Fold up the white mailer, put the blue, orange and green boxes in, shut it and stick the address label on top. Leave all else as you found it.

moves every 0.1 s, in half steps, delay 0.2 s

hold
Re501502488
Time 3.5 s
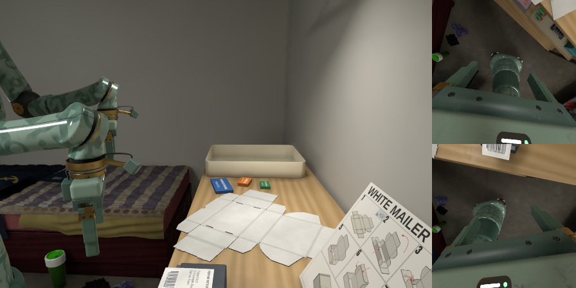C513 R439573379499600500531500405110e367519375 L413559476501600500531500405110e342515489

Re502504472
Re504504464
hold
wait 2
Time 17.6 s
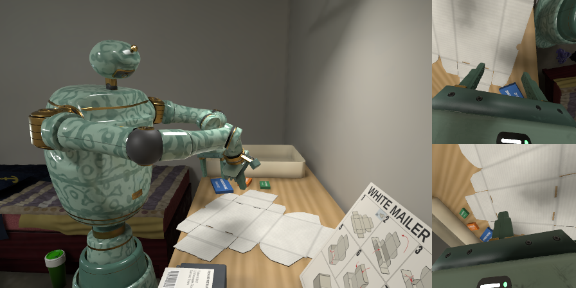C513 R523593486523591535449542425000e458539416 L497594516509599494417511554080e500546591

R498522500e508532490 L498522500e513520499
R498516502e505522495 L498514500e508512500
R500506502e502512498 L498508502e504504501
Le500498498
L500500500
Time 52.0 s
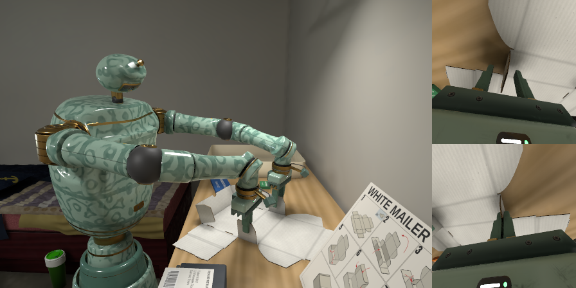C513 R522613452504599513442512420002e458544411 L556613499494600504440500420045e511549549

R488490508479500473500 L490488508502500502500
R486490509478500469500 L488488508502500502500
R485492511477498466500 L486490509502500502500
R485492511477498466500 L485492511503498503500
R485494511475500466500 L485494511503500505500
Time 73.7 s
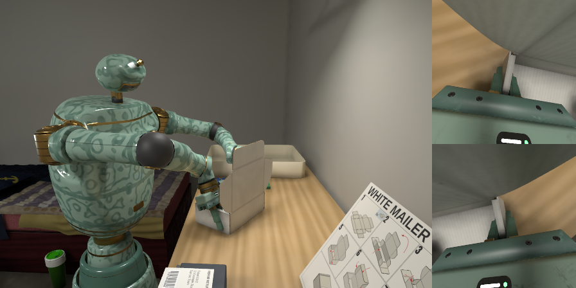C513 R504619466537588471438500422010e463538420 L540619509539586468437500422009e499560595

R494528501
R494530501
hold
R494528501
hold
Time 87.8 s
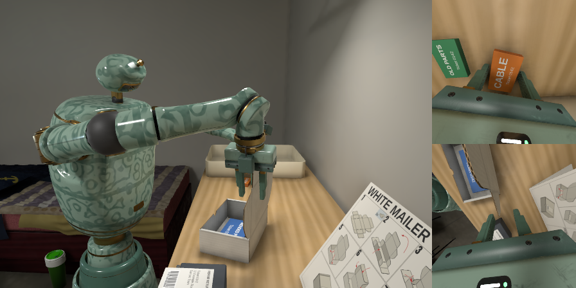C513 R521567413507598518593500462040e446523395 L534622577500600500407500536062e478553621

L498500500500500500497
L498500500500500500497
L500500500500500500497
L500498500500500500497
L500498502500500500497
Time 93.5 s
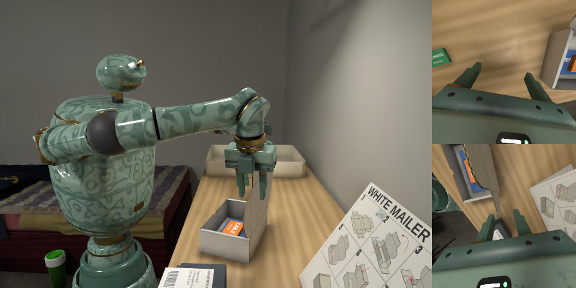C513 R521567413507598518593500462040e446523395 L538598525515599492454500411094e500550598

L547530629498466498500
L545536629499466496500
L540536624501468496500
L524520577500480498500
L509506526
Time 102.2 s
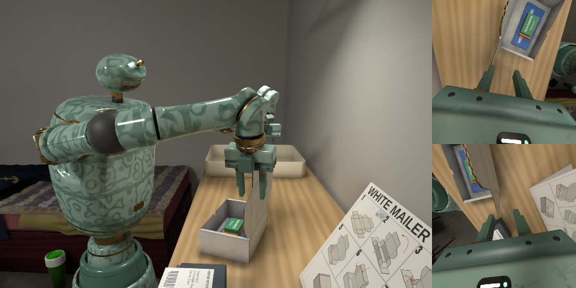C513 R521567413507598518593500462040e446523395 L545567488492598481406499535041e511542552

hold
hold
L500500498
R493502505500500502500 L502502500500500500500
R479508512501502504500 L508506502502500502500
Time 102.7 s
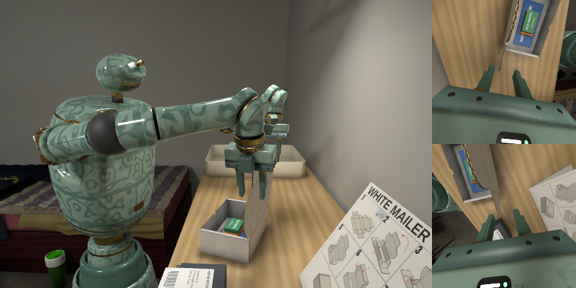C513 R521567413507598518593500462040e446523395 L546567488492598482408500539041e511542551

R474514517503502505496 L508514502503500505496
R483520513 L502520498
R496526507500500502490 L499528496500500500487
R500534508 L495536495
R500536508500500500486 L495536495500500500486
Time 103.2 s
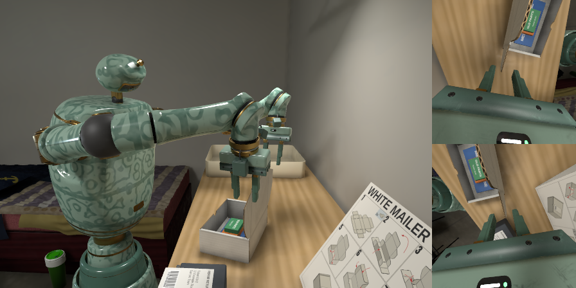C513 R517571416505598519592503461026e444525392 L547571487490598484408497539026e511544549

R501526504 L497526495
R499514504500500500488 L497514497500500500488
hold
hold
R500504502
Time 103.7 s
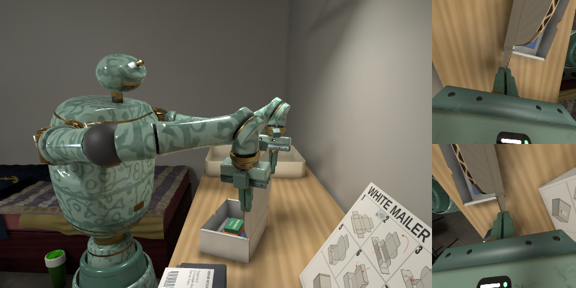C513 R518578417505598519592503461002e444528392 L547577486491598484408498539002e511548549

R498504502500504500500 L496504499500498502500
R495504505500512500500 L494504501500488500500
R488504510500530498500 L485504503500470498500
R473504519497558493500e462476469 L470504508497442493500
R463506527498580489500e454464467 L456504507494420490500
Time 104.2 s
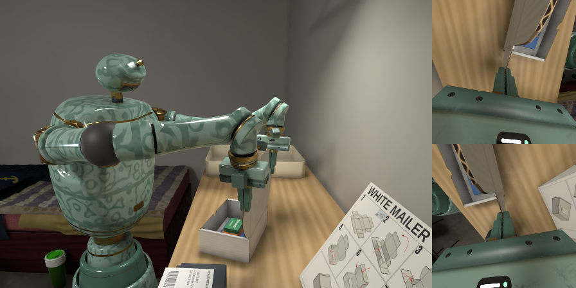C513 R517578417507598518589502455002e442527390 L546577487493598483405499532002e511549552

R464508535500590490500 L452506502493408492500e497506553
R469508538502594490500 L454506494491404494500e499494531
R476510542505596489500 L456506486489402494500e500484516
R480512545507592485500 L456508484485406493500
R482514543506586481500 L459510483482414490500
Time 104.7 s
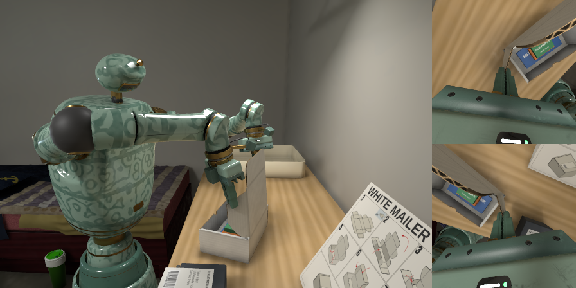C513 R509579426528596500520494402002e434516386 L534579486520596480416506447002e511549565

R483518541506576475500 L461514483479424485500
R480524535503558466500 L463518490475440476500
R476530527498538461500 L466524497474460470500
R471534518492518461500 L470530506479482465500
R470538514486504462500e528524514 L473534510482496461500e493550515
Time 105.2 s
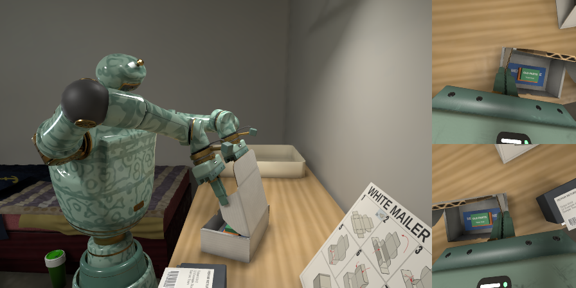C513 R505583435547586480461500408002e438506395 L524583483546587481462500408002e511548564

R474538509483498464500e534556503 L477534511486502460500e489558514
R480532506488498471500e529566498 L482526508489502467500
R489518504495498487500e515538497 L491512504494502482500
Re503514497
R498502502
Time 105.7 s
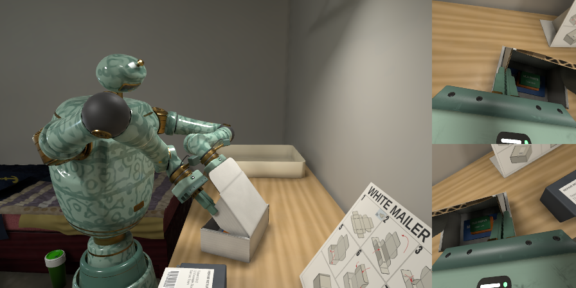C513 R499591438572562469459503409002e445517396 L518591485571564471464498407002e508559568

hold
L498498500500500500520
hold
L498498500
hold
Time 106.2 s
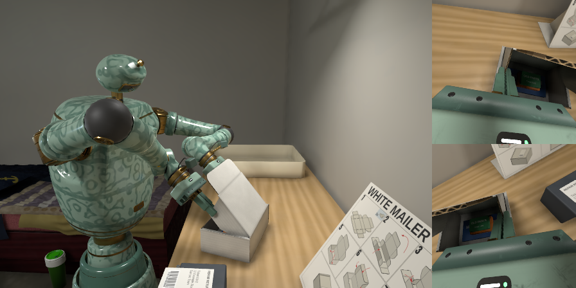C513 R499591438572562469459502409002e445517396 L518591486571563470463498407022e509559568

L493494503
L475478511
L464466517502500502500
L469466520505498513503
L487472530511506525500
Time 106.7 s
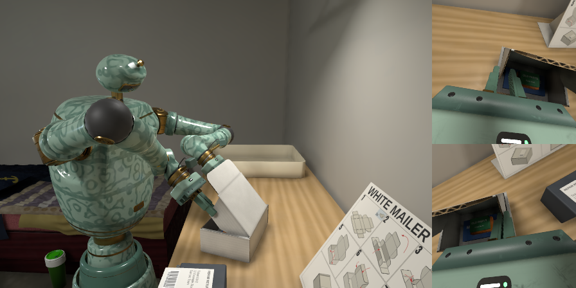C513 R499591438572562469459502409002e445517396 L515588487571564470463498407022e509557567

L513476554517530533500
L532470567524550532518
L546450543531566515500
L549434503542578497518
L543432473546582488500
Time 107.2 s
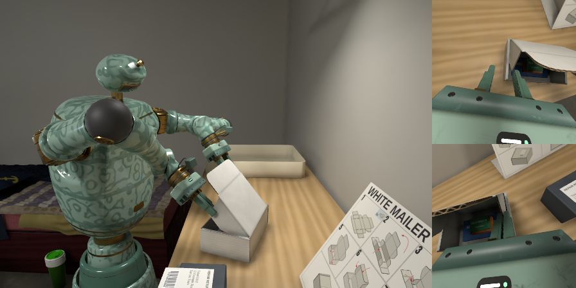C513 R498591438572562469459502409002e445517396 L518578500545583467435504424043e505549587

L530440455544582487507e524468429
L517450430535572489500
L507458405524560493507
L493466394519556496500
R498502498502500500520 L476480396517550496500
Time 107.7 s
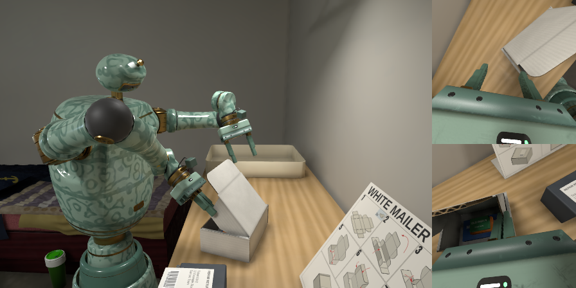C513 R498591438572562469459502409002e445517396 L525564487531590471405528484075e511540567

L450508411509530496500
R496498501502502500517 L434528430e496512436
R479482510e494508489 L451524461
R464468515502500502500e487496485 L482508488
R463466508504500511500e479478485
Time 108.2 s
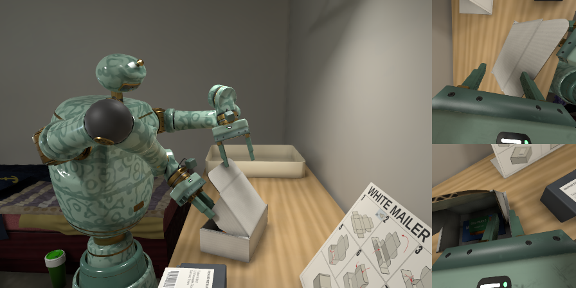C513 R497590439572563469459503409024e445518395 L514564463525593472406530515075e511539546

R470470495507496522500
R472474467510478531500
R471476438509460535500
R490484426505448532492 L492506500
R527498424501442525500 L480518506500500498500
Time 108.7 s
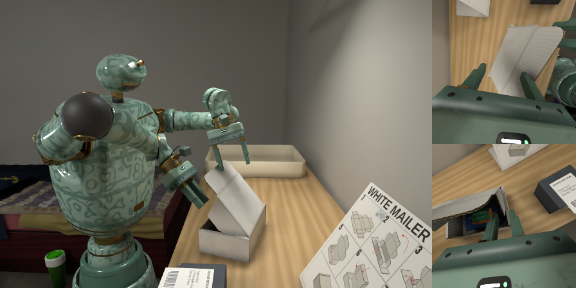C513 R488582433559579484473501404024e425515380 L514564463525592471406530514075e511539546

R553512428497440522487 L477526513498500498500
R564520451496436520500 L475532513498500498500
R569524483498430518500 L470538514
R584528519501434515500 L473540512498500498500
R600530540504440511492 L475542513499500496500
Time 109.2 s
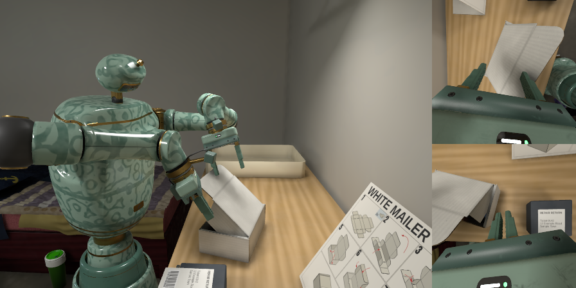C513 R499585418544589511524501403008e417524374 L508570465526592470406532514075e511543548

R599532551506444510500 L477542511
R588532554507448508500 L479542510498500498500
R566530572508458502500 L482544508499500496500e497540505
R545526592507470497500 L484548509499500496500
R522522615505478495500e549518556 L484548507499500496500
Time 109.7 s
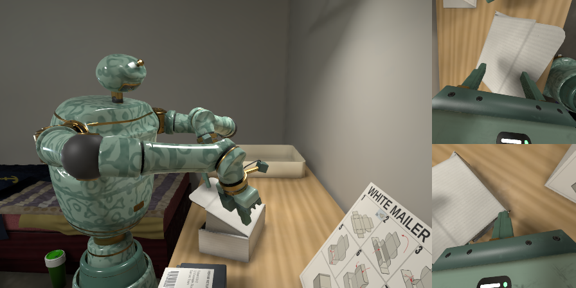C513 R524593429522591536569511428000e444536390 L502582468529590469407535513075e510551551

R504520630505480495500 L487546505499500496500
R495512589503488497500 L491530504
R494506536
hold
hold
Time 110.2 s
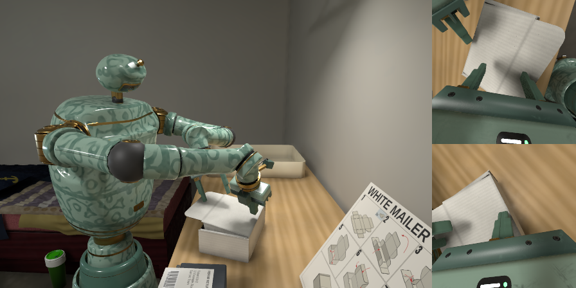C513 R528598455518588544580513441000e453540401 L499593469532589468408538512075e509558552

hold
R495514503500496500500 L489522504511512488525
R491526504500494500500 L482542506519524478535
R491522504 L489544502513518480500
R495510503 L502536498501506486500
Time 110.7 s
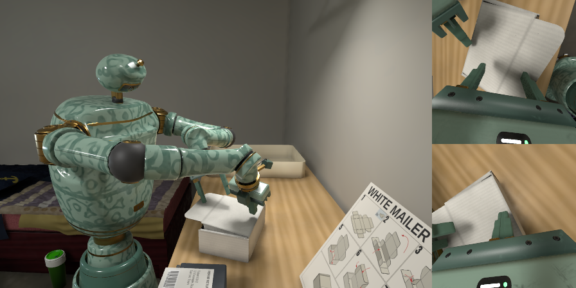C513 R527601455517588544581513443000e453542401 L497597470537588472413544523109e509559549

L504536501
L495534505502500502500
L479524510507500514500
R505500497 L469512512509502523500
R529496478496502491500 L476498507509502524500
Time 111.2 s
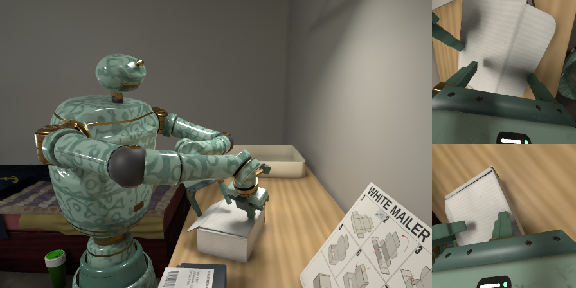C513 R527603455517588544581513443000e453542400 L496605470539588472415546527109e507565550

R554500461493504486500 L489492504507500522500
R541518472497500495500 L500492500507500516500
R512536492503498507500 L509494498504500509500
R493530503506498511500 L518496492501500504500
R487514503506498511500 L525496489e498508500
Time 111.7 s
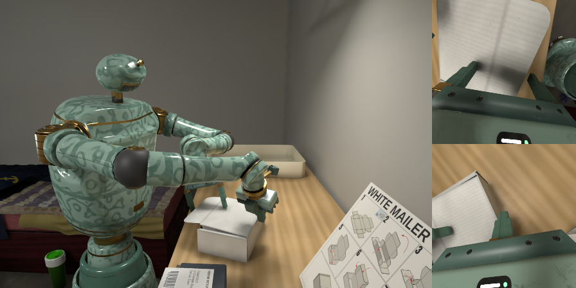C513 R534606450519588543582510443000e455546405 L493604471521595479409527530110e508562549

R489502504503498507500 L524488491495500487500
L522476493491500476500
L529472490491498477500
L538474486496498489497
L547480484502498502500
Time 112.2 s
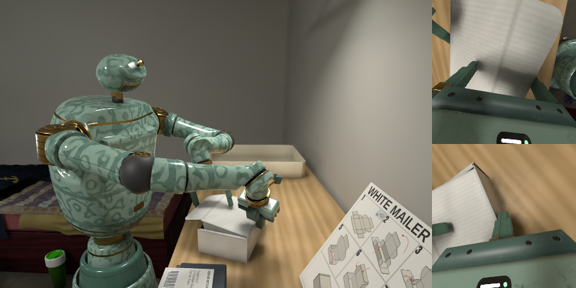C513 R533608450515588545581515444000e456548406 L499601469531592475412538529110e508561549

L545486483503500513492
L542496487505500513500
L537514490505498513500
L524518493504498511500
hold
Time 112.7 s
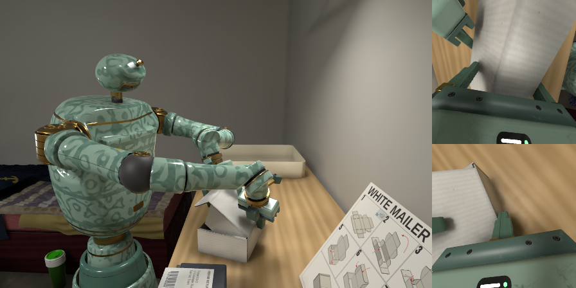C513 R533608450515588545581515444000e456548406 L510596464527593477411533530103e509558547

L500510502502498509500
hold
hold
L495496505498498498508
L488480508494496489500
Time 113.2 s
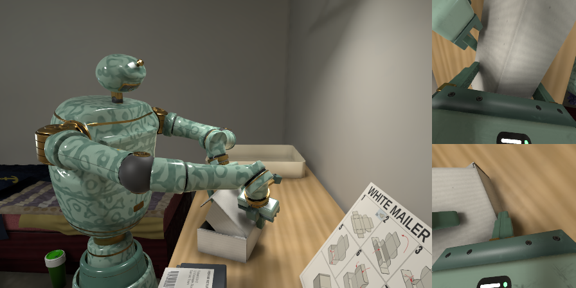C513 R533608450515588545581515444000e456548406 L511596464526594477410532531102e509559547

L477466509491496477500
L466466513490498473500e503488505
L464482515492498480500
L466500513496498489500
L469522512502500502500
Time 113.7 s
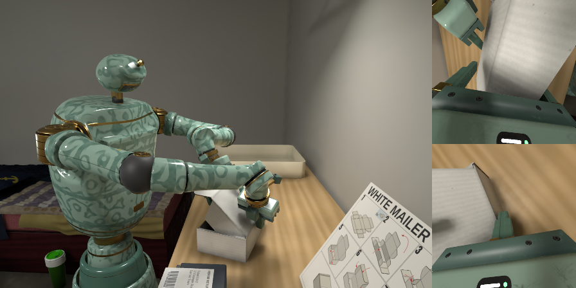C513 R532608450514588545582515444000e456548406 L505590467543585471417550525110e509556548

L469540512507502516500
L471544510508502520500
L478536507506502520500
L482526506506500518500
L487518505505500513500
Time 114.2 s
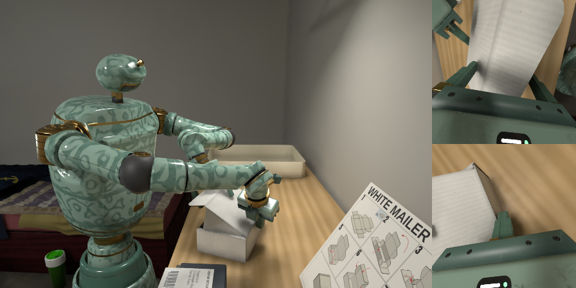C513 R532608450514588545582515444000e456548406 L498598470535590474414542528110e509560549

hold
hold
L498500500502500502500
hold
hold
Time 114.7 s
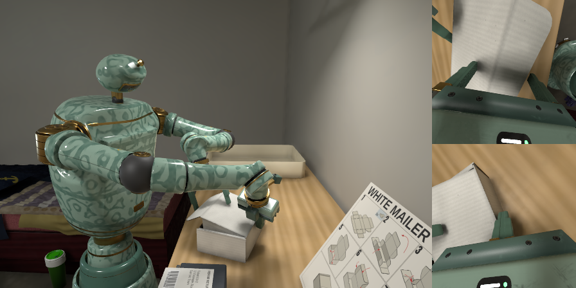C513 R532608450514588545582515444000e456548406 L496601470528593476411534529110e508561549

R503498497498502498500 L504502501502504502500
R505496495497506493500 L508504500501506504500
R498498498500504498500 L517504498
R493500503503500505500 L522500495500500500500
R493502503 L520488492496500489500
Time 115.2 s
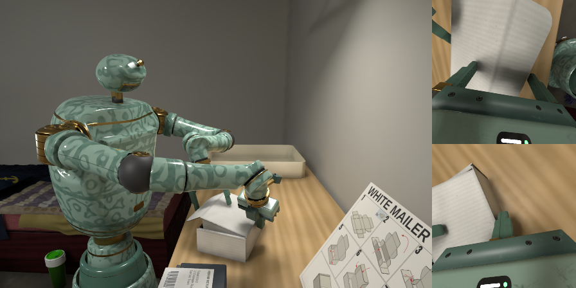C513 R533608450518588544580513442000e455548405 L497602470525594476411532531110e508562550

Re503494503 L518480494492498480500
L521480490494498489500
L529486488500500502497
L534490485504500511500
L534490487505500513493
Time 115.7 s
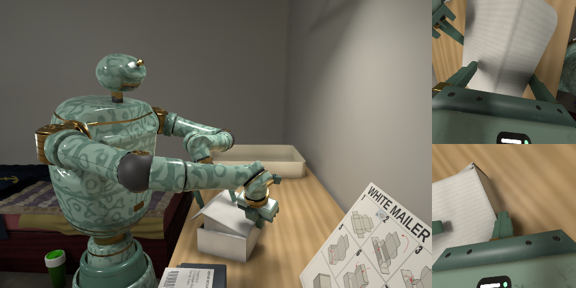C513 R532608450516588545580515442000e455547405 L502599468532591474413540530108e508560550

L531494488506500511500e499500487
L527500490504502509500
L516502493
hold
hold
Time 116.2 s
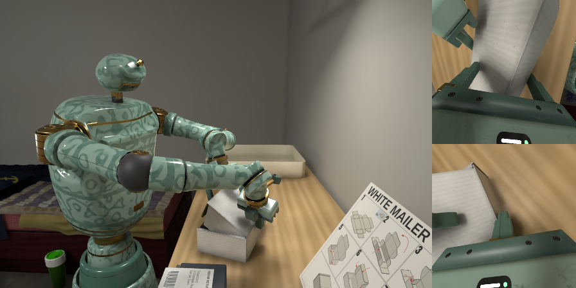C513 R532608450516588545580515442000e455547405 L510598465522595478410528533101e508560547

hold
L496504501500498500485
L491508502502500502483
L491510502504500509500
L489514504508500520500
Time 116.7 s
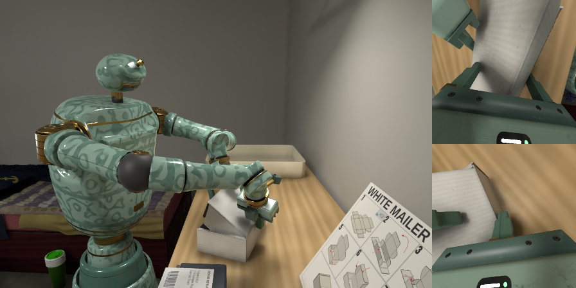C513 R532608450515588545580515442000e455547405 L510598465522595478410528533085e508560547

L489512502509502523500
L489512504507502522516
L485514505509500524500
R500498500 L482512506509500524507
L480514508508502520500
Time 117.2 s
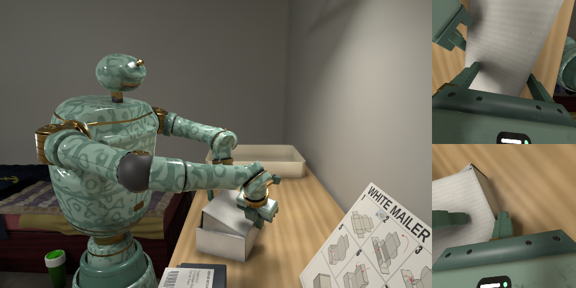C513 R532609450515588545580515443000e455547405 L508600466506599485407511535101e508559545

L482514506505502513500
L487516503504500509500
L491516502
hold
hold
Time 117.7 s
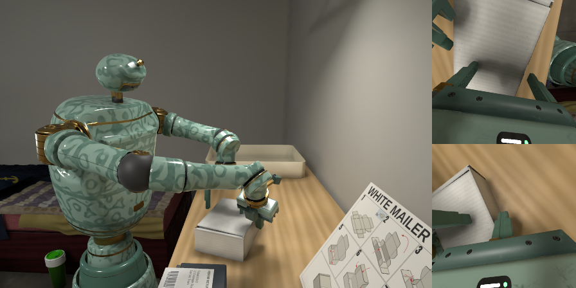C513 R532608450515588545580515443000e455547405 L505603467496599489406500535108e508560544

hold
R500494500 L494500501
R500482502e494508507 L493488503e500472502
R498464502e491508514 L496470501e497444503
R496452501e489494520 L498452502500500500500e493428505
R498446500498500500500e491484523 L496446501e491428502
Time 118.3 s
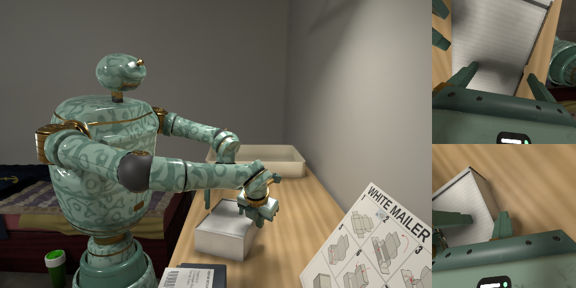C513 R532606450515588545580516443000e454548406 L505601467495599489406500535108e508553545

R500448500e493478523 L498448500e491434502
R500458502e495476523 L500458500e489446502
R500462500e495474523 L500460500e489452502
R500462500e495474523 L498462502e489454502
R500464500e495472523 L498464502e489456502
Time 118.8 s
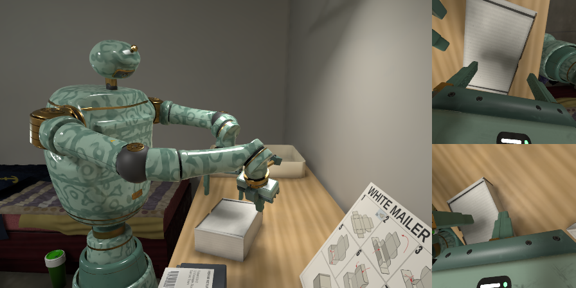C513 R532592450515588545580515443000e452542413 L505588467495599489406500535108e505537545

R500466502e496472526 L498466500e490458500
R500466502e496472526 L500466500e490460500
R500468500e498472528 L500468500e490460500
R498476500500500500500e497474532 L500476500e488466499
R500490502e500488529 Le492480500
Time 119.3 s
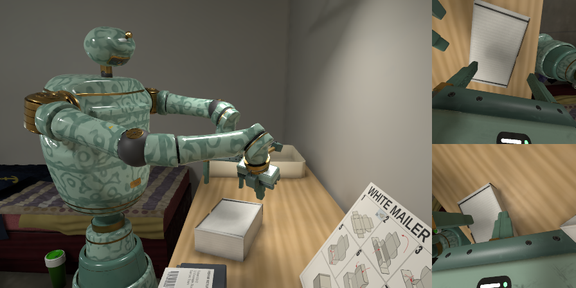C513 R532583450515588545581515443000e452534420 L505579467495599489406499535108e502525545

R500500500
hold
hold
hold
R482500461488500489510
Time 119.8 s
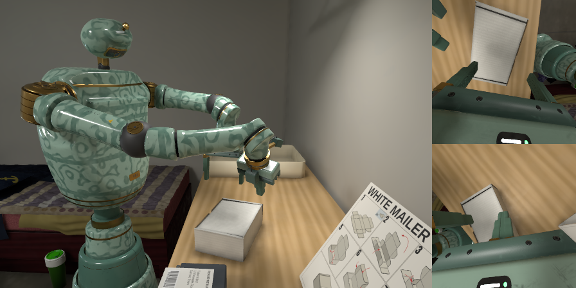C513 R532581450515588545580516443000e452532423 L505577467495599489406499535108e501522545

R464504422478500481509
R452508403475498476512 L498498498500500500479
R442510393468498470500 L507500495492488500500
R429510384460498467506 L519504496484472499466
R414512389459496464500 L524504495480466498500
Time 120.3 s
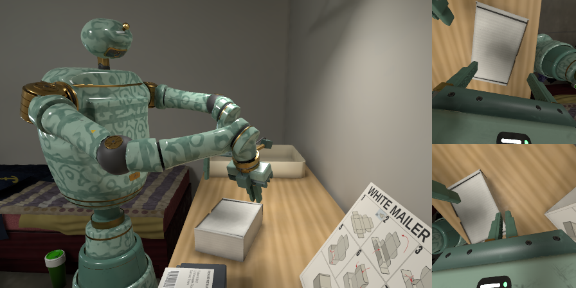C513 R523583430531591526581489443015e435542401 L506577466496599487405500532087e501523546

R407512404460494460503 L524504493478466497478
R400512414463488455500 L524504493478466497500
R396512424464484451503 L524504495480466496479
R396512434466482451500 L524502495480468496500
R400512441468484452500 L522504495482470498500
